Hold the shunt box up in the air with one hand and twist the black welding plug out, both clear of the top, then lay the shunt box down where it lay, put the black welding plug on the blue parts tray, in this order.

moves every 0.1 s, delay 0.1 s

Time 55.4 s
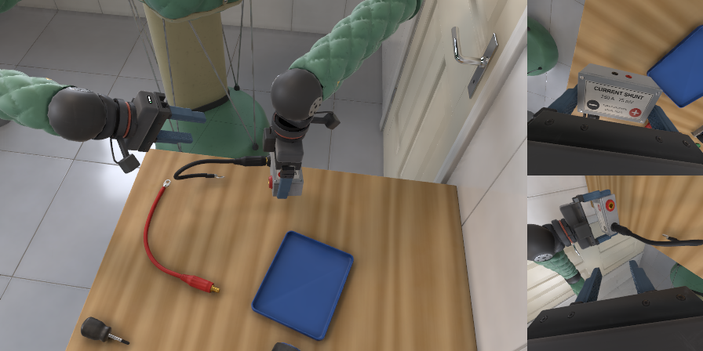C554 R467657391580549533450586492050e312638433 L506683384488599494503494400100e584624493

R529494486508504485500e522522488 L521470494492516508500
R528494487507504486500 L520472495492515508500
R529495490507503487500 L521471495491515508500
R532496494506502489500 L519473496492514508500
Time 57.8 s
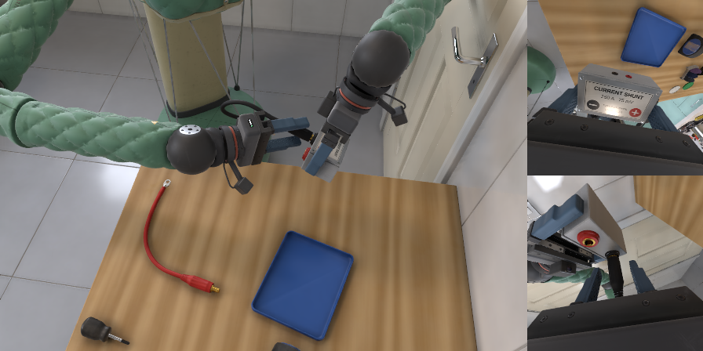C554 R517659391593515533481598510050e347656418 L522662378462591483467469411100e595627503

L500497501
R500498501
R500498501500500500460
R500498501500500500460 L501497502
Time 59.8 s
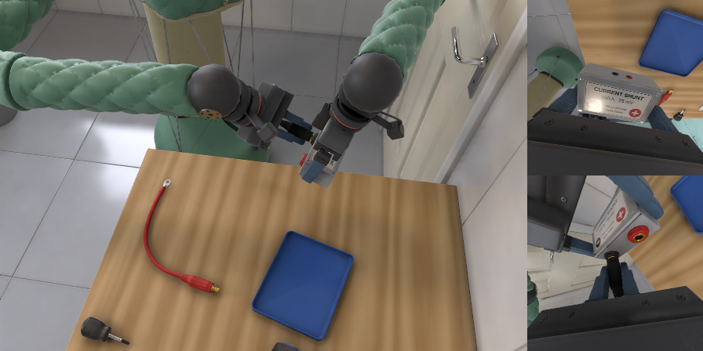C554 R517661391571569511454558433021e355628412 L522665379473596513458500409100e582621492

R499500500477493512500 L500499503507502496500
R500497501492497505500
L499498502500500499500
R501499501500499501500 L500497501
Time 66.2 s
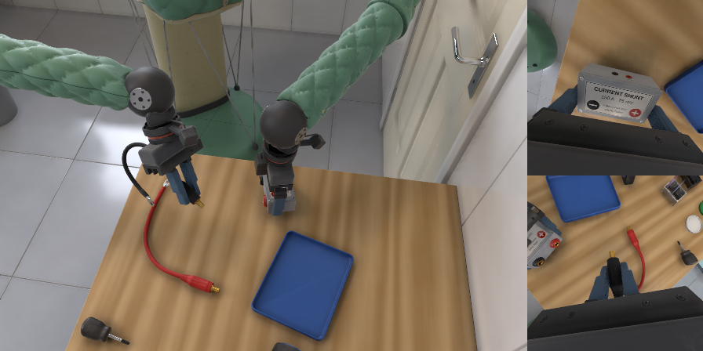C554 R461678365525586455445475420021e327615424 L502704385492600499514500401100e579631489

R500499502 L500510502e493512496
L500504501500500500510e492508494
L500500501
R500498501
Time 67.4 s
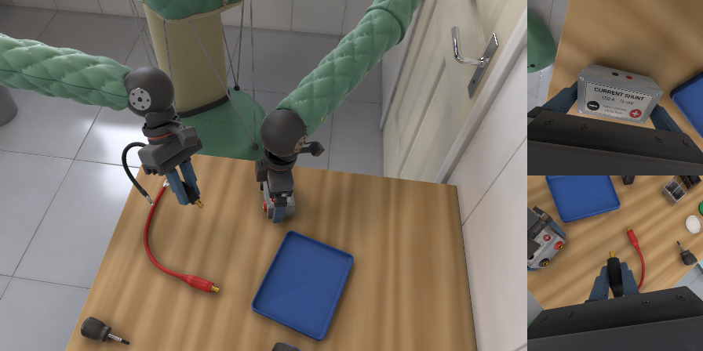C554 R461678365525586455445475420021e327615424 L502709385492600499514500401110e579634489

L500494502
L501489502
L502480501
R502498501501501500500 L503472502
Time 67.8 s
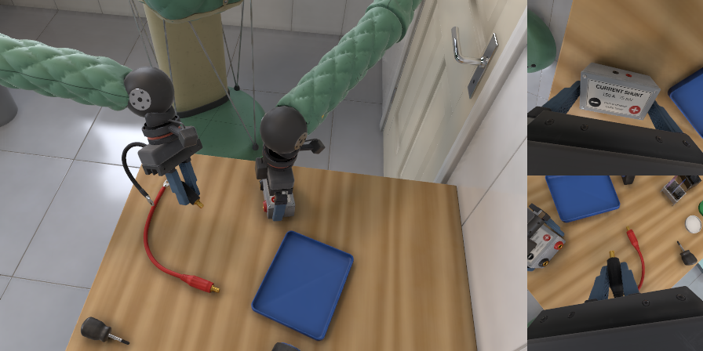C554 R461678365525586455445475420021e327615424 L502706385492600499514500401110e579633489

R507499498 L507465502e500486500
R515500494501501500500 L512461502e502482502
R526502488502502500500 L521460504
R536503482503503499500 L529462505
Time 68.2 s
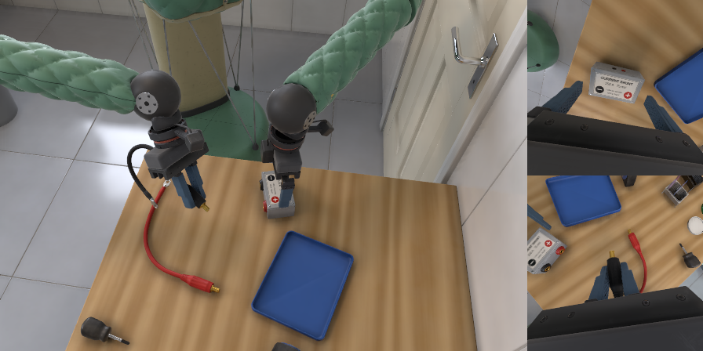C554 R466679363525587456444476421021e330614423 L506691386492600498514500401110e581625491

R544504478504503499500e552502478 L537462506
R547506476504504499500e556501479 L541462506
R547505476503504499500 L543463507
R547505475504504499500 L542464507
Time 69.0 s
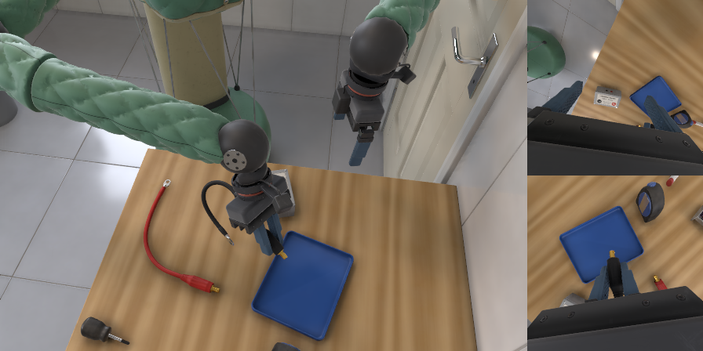C554 R504685341523591465434488425021e371616409 L540661390492600498514500401110e597612506

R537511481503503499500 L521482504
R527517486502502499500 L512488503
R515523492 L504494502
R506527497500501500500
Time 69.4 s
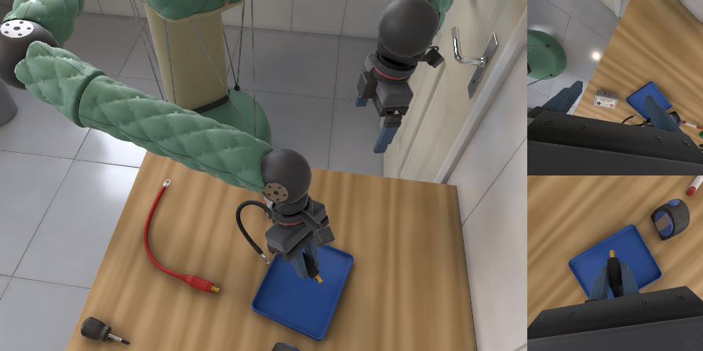C554 R519692333523592468431492428021e391621407 L548655391492600498515500401110e599608509

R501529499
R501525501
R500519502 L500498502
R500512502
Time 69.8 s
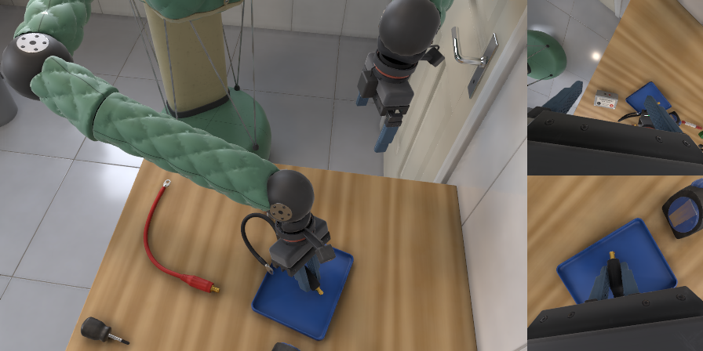C554 R520704332523592468431492428021e395627407 L548655391492600499515500401110e600607510

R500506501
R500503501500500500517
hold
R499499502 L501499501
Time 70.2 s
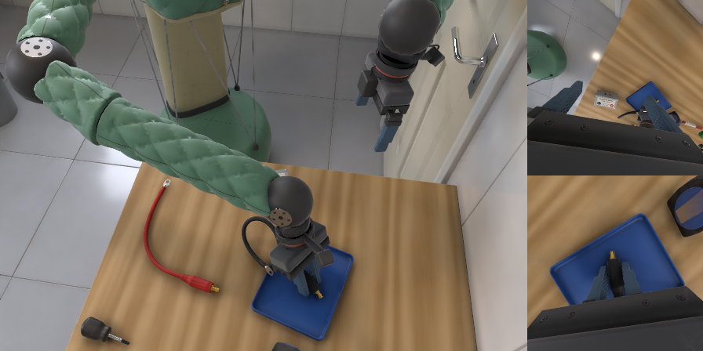C554 R520707332523592468431492428035e396629407 L548655391492600499515500401110e600607510

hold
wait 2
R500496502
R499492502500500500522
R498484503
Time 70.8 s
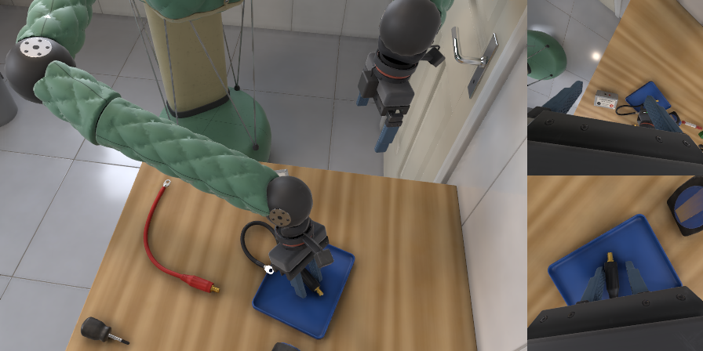C554 R520707332523592468431492428038e395629407 L548655391492600499515500401110e600608510

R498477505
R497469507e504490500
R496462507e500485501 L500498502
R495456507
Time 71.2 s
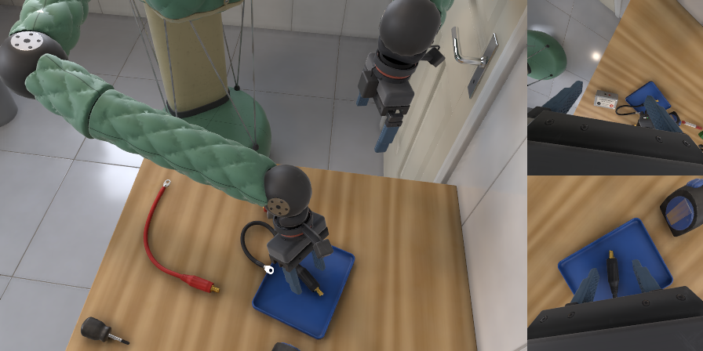C554 R519699334523592468431493428060e393625407 L548655391492600499515500401110e600607510

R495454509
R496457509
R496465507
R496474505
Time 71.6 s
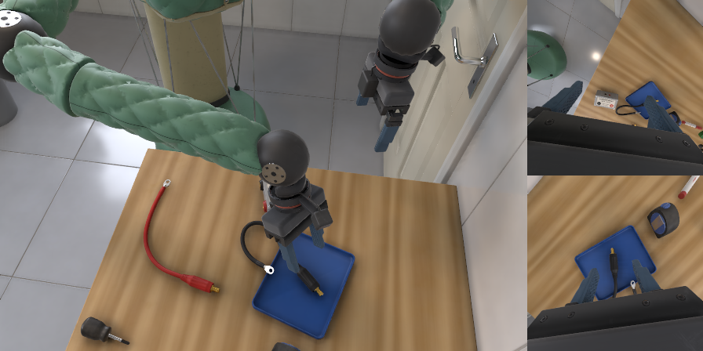C554 R517681337523592468431493428060e388616407 L548655391492600499515500401110e600607510

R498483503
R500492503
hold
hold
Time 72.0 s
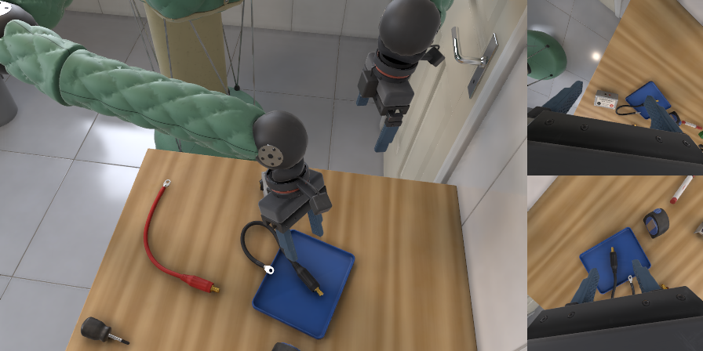C554 R515674338523592468431493428060e387613408 L548655391492600499515500401110e600608510

hold
hold
hold
R500498501
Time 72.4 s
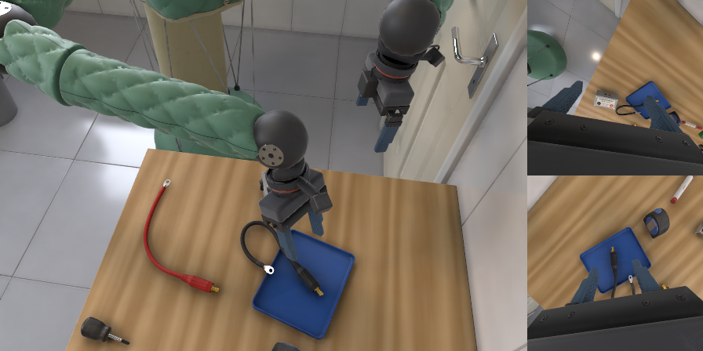C554 R516674338523592468431493428060e387613408 L548655391492600499515500401110e600607510

hold
hold
hold
hold
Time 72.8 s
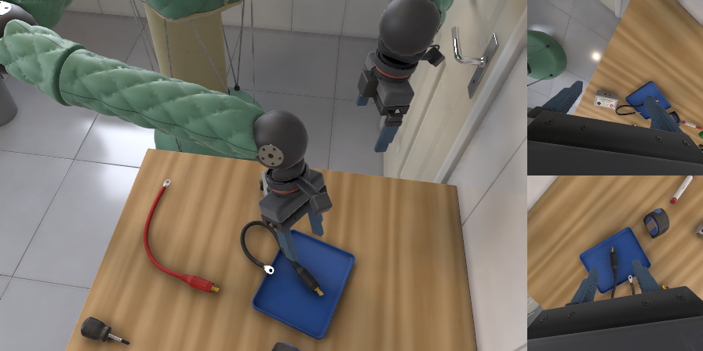C554 R515674338523592468431493428060e387613408 L548655391492600499515500401110e600607510

done
